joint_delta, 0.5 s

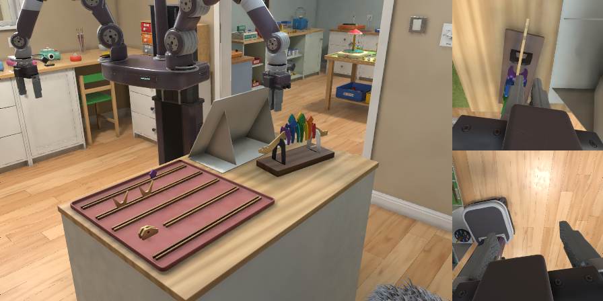R joints 43 21 32 100 0 27 -43, 322 -432 198, 0 0 -100, 0 -100 0, 94. L joints 85 27 26 87 -1 40 -108, 94 611 234, -1 1 -100, -40 -92 0, 14. Torso joints 786. Base. Camera 1382 1152 650, -80 -46 -39, -50 87 0

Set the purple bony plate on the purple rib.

R500500500500501501499500 L327439525570503474697500 B500500500
